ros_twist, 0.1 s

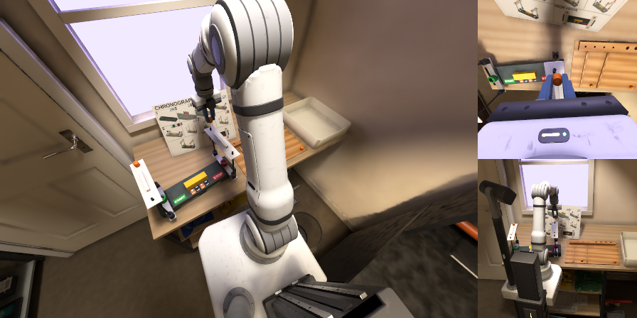R 564 19 309, 0 0 -100, 24 -97 0, 18. Base. Head -23 54. Camera -9 122 776, 54 -23 -81, -39 -92 0

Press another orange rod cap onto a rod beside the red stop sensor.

twist: {linear: {x: -0.003, y: 0.017, z: -0.038}, angular: {x: 0.00, y: 0.00, z: 0.00}}
gripper: {position: 0.000}
cmd_vel: {linear: {x: 0.000, y: 0.000}, angular: {z: 0.00}}
head: {pan: 0.00, tilt: 0.00}
